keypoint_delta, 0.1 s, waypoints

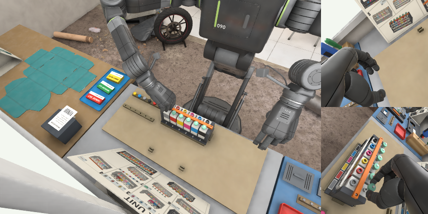R -23 633 425, 0 100 0, 85 0 -53, 5, tips 15 32 124, 16 59 126, 6 45 64, -10 42 58, -22 42 52. L 282 569 254, 0 100 0, 54 0 84, 40, tips 15 -19 124, 24 -74 125, 6 -74 125, -10 -41 66, -22 -39 59. Base. Camera 772, -7 83 56, 100 8 0

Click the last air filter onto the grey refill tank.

R500504500504501497495501502t501508498i501492498m500500500r500500500l500500500 L499499502498500495503499503t500500500i500500500m500500500r500500499l500500500 B500500500
